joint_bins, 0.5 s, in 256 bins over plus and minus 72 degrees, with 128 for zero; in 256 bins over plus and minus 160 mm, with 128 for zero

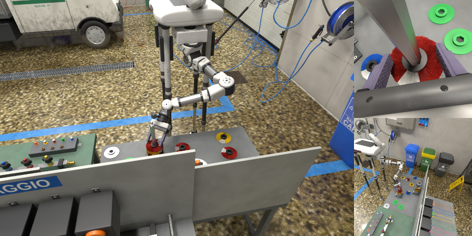R joints -24 86 107 119 -26 -58 100, 714 -343 171, 62 -48 -62, -62 -79 -1, 72. Torso joints 668. Base. Camera 1588 -380 1079, -75 15 -65, 21 98 -2

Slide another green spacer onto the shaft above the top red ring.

127 128 127 141 130 115 122 168 128 128 128 128
